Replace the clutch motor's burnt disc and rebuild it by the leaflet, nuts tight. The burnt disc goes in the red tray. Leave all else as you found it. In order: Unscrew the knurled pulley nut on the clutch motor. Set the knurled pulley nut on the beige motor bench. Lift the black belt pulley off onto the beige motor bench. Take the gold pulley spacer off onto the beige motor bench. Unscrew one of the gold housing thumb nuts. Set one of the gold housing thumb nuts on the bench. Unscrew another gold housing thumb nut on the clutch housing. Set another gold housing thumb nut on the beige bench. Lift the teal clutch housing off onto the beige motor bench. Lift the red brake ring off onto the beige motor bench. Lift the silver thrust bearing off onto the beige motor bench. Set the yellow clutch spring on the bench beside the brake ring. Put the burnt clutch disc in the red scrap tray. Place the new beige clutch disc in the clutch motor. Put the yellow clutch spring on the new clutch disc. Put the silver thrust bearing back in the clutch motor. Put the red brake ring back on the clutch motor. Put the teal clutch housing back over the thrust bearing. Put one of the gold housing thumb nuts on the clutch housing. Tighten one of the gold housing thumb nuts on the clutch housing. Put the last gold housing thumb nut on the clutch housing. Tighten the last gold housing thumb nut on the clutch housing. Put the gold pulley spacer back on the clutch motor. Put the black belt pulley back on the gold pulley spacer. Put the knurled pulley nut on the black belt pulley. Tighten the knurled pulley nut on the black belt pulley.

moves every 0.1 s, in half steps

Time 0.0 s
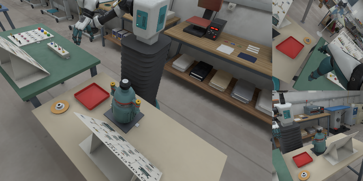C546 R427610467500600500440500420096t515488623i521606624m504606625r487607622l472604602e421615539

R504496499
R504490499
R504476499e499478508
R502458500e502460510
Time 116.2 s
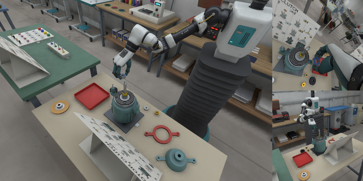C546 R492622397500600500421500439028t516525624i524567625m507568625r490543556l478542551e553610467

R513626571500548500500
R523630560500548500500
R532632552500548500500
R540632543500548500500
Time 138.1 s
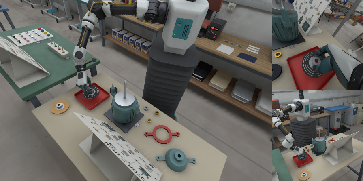C546 R437672415532595498494500400025t514525624i524564625m506565625r490543556l478542551e449567484

hold
hold
hold
hold
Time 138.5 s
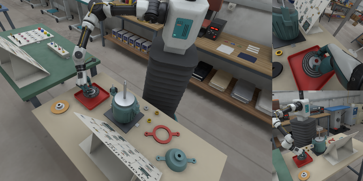C546 R437673416533594498494500400025t514525624i524564625m506565625r490543556l478542551e450568485

hold
R502494500
R502492500t504523493
hold
hold
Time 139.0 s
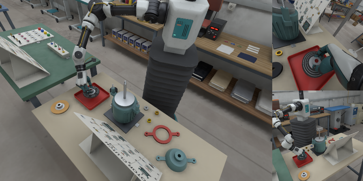C546 R437673416533594498494500400025t515525624i524565625m506565625r490543556l478542551e450568485

R502494500
hold
R502496500
R504510503
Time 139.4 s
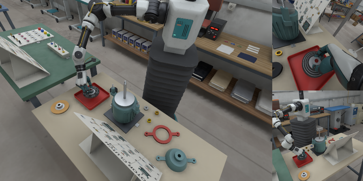C546 R437673416533595498494500400025t515525624i524565625m506565625r490543556l478542551e450568485

R506528503
R508542503
R504544501
R502536498
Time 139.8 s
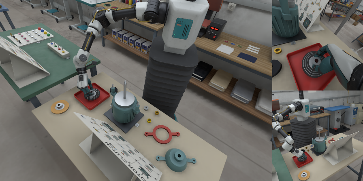C546 R437680416533594498495500400025t515525624i524565625m506565625r490543556l478542551e454583492

R502526498
R502512498
hold
hold
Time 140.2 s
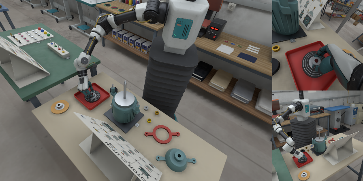C546 R437684416533594498494500400026t515525624i524565625m506565625r490543556l478542551e457590493

hold
R502496500t502523493
hold
R502498500
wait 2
Rt501518495i498490497m500492497
Rt500507499i499496499m500497499
R502496498t500499500i500501500m500501500
R502494498t500497500i500503500m500503500
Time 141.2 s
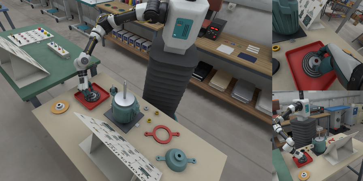C546 R437684416533594498494500400029t515523625i524566626m506566625r490543556l478542551e457590493

R502486500t500496500i500505500m500505500
R500476498t500495500i500508500m500507500r500498503l500499501
R496466489t500498500i500506500m500505500r500498506l500498505
R488462474500502500500t500497500i500506500m500505500r500498506l500499504
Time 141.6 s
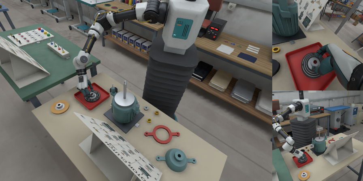C546 R436680415533595498494500400040t515519625i524574626m506573625r490540560l478540554e455586492

R465464450500508500500m500504500r500500503l501499506
R446468433500520500500r500500502
R440478430500538500500m500501500r500500502l501499504
R442482440500552500500r500500502l500500502
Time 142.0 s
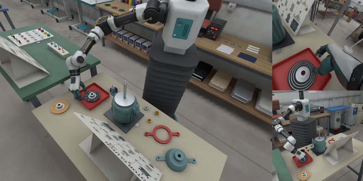C546 R427675403532594494479501402045t515517625i524576626m506576625r490540564l479539559e457593489

R445484451500562502500r500500502
R444484457500564502500r500500502
R441484461498564502500
R439486464498564502500
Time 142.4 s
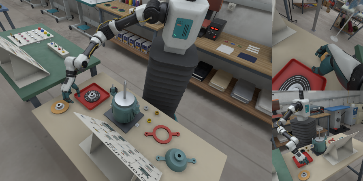C546 R417673396528594483447501415045t515517625i524576626m506576625r490540566l479539559e460600487

R434486467498566502500
R433488473500566502500
R432492481500566502500
R431496487500564502500
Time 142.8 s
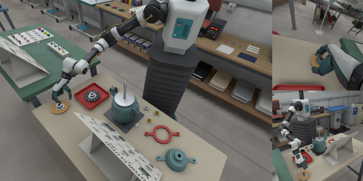C546 R402671390517594472414500449045t515517625i524576626m506576625r490540566l479539559e465609480

R432504495500554500500
R437514502500542500500
R459526506502524500500
R481532505
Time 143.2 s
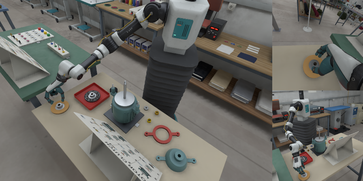C546 R391675390511594469404501471045t515517625i524576626m506576625r490540566l479539559e468614468

R497524504
R502510502500500502500
hold
hold
hold
